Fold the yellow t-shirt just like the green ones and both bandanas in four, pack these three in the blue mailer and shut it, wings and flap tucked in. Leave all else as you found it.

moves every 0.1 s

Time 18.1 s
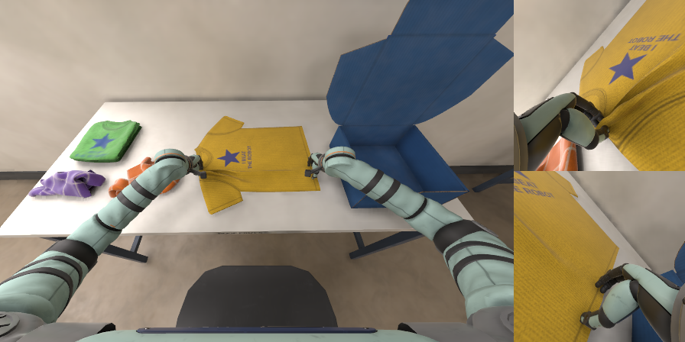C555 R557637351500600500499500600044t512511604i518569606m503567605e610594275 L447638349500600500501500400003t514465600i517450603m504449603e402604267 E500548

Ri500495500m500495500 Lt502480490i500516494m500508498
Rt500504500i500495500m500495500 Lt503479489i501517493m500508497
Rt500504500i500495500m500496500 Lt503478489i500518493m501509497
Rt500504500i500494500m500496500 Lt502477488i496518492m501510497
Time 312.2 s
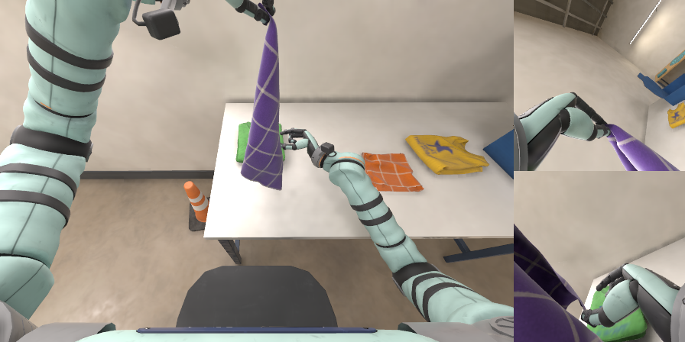C555 R522594350405521523524500597025t513513605i513565605m506537562e594615259 L506518339561571536439571464000t512466605i514455606m505462553e414555306 E500548

hold
hold
hold
hold
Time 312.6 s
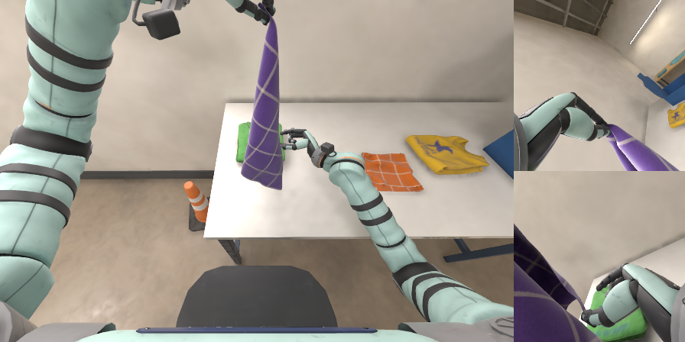C555 R522594350405521523524500597025t513513605i513565605m506537562e594615259 L506518339561571536439571464000t512466605i514455606m505462553e414555306 E500548

hold
hold
hold
L501499499
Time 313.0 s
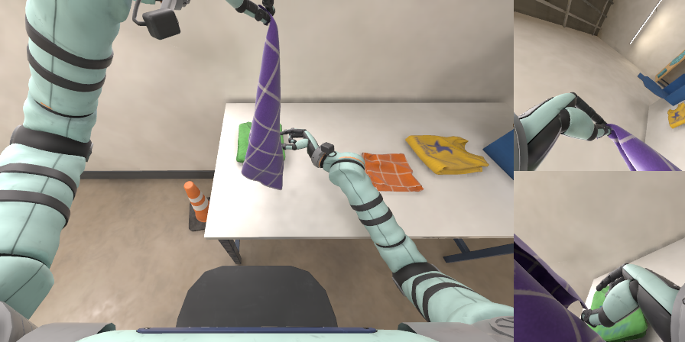C555 R523594350405521523524500597025t513513605i513565605m506537562e595615260 L506518339561571536439571464000t514465605i514455606m505462553e415556306 E500548

hold
hold
R497498499
R493498499
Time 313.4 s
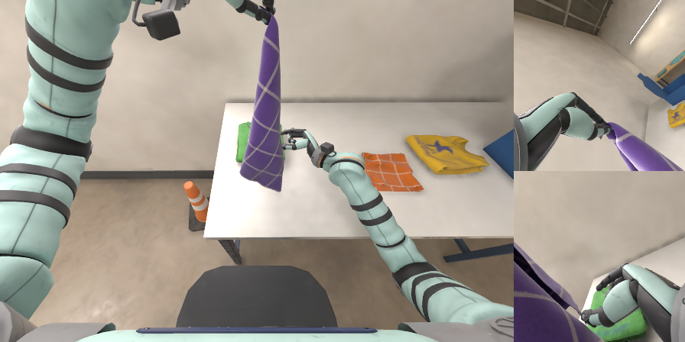C555 R522594350405521523524500597025t513513605i513565605m506537562e594615259 L506518339561571536439571464000t514465605i514455606m505462553e414556306 E500548

R490497500
R488498502
R488498504500501500500
R489498504
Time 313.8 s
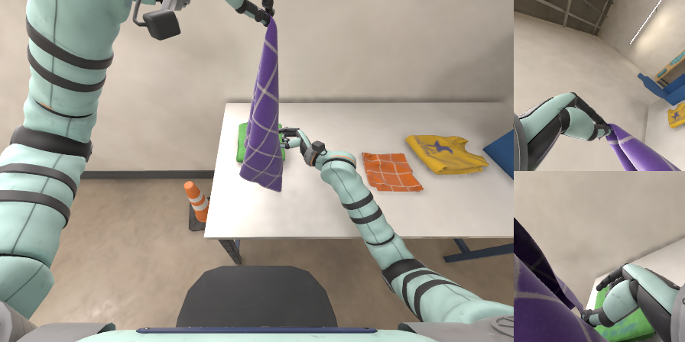C555 R517594352405521524524500597025t513513605i513565605m506537562e588616261 L506518339561571536439571464000t515467606i514456606m505462553e415556306 E500548

R490497503500501500500
R493497502
R497498501501501500500
hold
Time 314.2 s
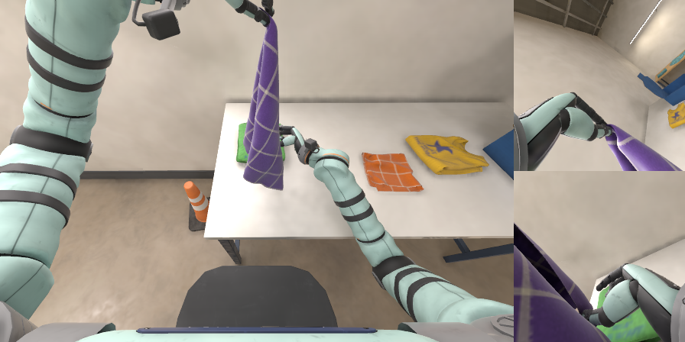C555 R514593353405521525525500597025t513513605i513565605m506537562e585617263 L506518339561571536439571464000t514467606i514457605m505462553e415556306 E500548

hold
hold
hold
hold
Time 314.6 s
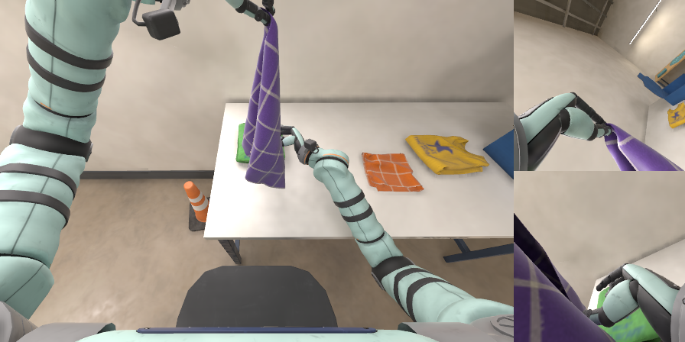C555 R514593353406521525526500597025t513513605i513565605m506537562e584617263 L506518339561571536439571464000t515466605i514456606m505462553e415555306 E500548

hold
hold
hold
hold
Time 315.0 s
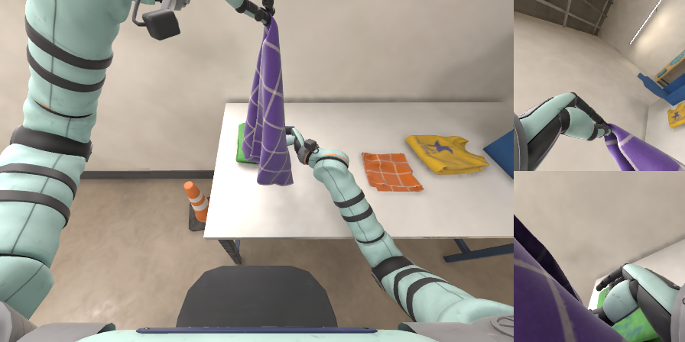C555 R514593353406521525526500597025t513513605i513565605m506537562e584617263 L506518339561571536439571464000t515466605i514456606m505462553e414556306 E500548

hold
hold
hold
hold
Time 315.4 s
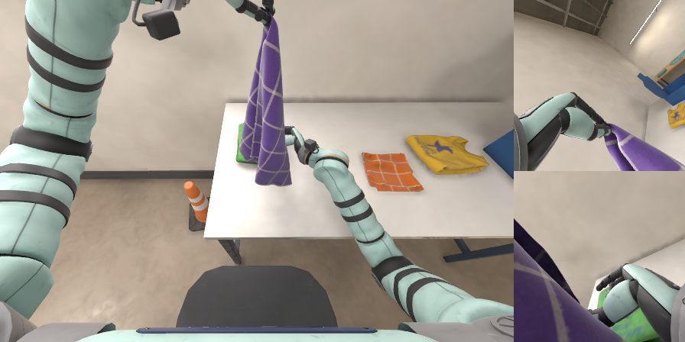C555 R514593353406521525526500597025t513513605i513565605m506537562e584617263 L506518339561571536439571464000t515466605i514456606m505462553e414556306 E500548

hold
hold
hold
hold
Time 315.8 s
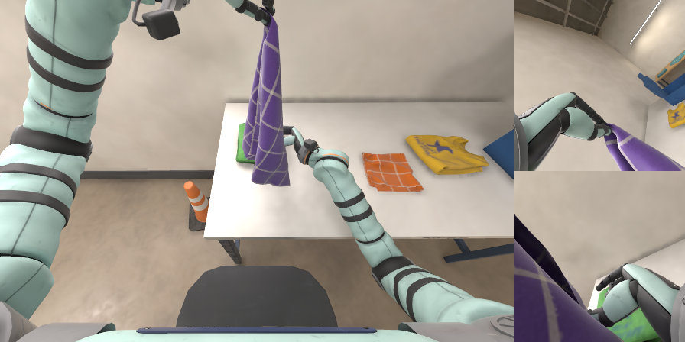C555 R514593353406521525526500597025t513513605i513565605m506537562e584617263 L506518339561571536439571464000t515466605i514456606m505462553e414556306 E500548

hold
hold
hold
hold
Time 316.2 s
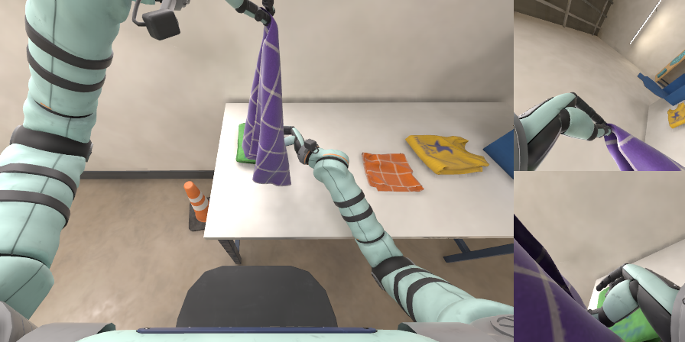C555 R514593353406521525526500597025t513513605i513565605m506537562e584617263 L506518339561571536439571464000t515466605i514456606m505462553e414556306 E500548

hold
hold
hold
hold
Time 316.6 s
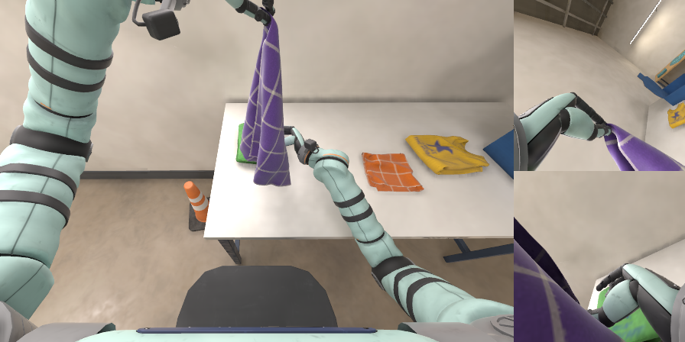C555 R514593353406521525526500597025t513513605i513565605m506537562e584617263 L506518339561571536439571464000t515466605i514456606m505462553e414556306 E500548

hold
hold
R500498499500498500500t500495500i500505500
R500498500500496500500
R500499502500493500500
